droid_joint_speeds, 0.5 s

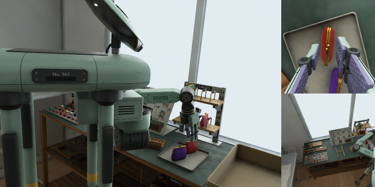R joints -90 95 76 124 90 87 -50, 636 194 884, 28 7 -96, 25 -97 0, 29. Torso joints 597. Base. Camera -20 -711 1354, 35 91 -23, 94 -35 6

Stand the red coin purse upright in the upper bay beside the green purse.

[-0.01, -0.04, 0.08, 0.03, 0.08, -0.05, -0.01, 0.75, 0.000, 0.000, 0.000, 0.000]
